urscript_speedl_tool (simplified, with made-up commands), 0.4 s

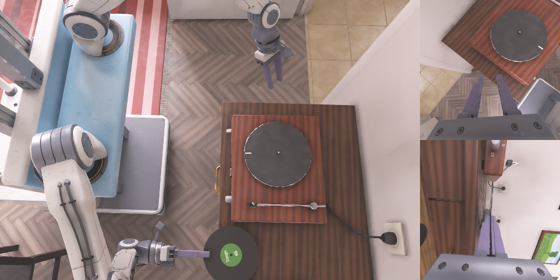R -20 1008 -79, 100 1 -3, 1 -100 0, 1. L 200 866 447, 28 90 -33, -75 0 -66, 30. Camera 1045, -1 96 28, 100 1 0

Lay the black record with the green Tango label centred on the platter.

right: speedl(in_tool([0.100, 0.185, 0.056, 0.12, 0.17, 0.00]), a=5)
right: rq_move(254)
left: speedl(in_tool([0.000, 0.000, 0.000, 0.00, 0.00, 0.00]), a=5)
left: rq_move(159)
